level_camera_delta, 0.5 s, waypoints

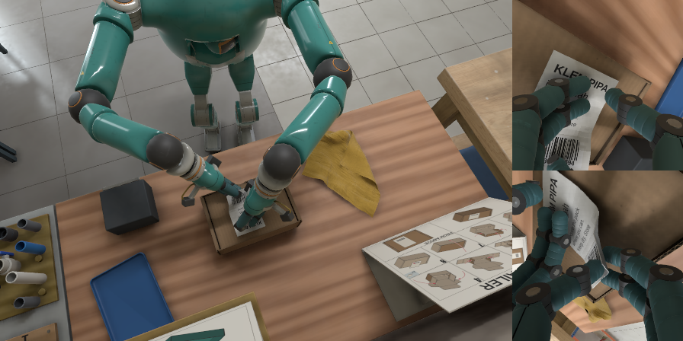R -41 749 225, 57 81 -13, -64 54 55, 0, tips 0 -2 143, 12 12 149, -12 9 147. L -16 755 152, -31 90 -32, -58 -44 -69, 13, tips 0 16 146, 12 -15 147, -12 -14 147. Base. Camera 1646, 1 93 36, 100 -1 0

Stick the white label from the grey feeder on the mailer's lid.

R500500500t500504498i500495498m500492496 L499520499t500500500i500500500m500499500 B500500500
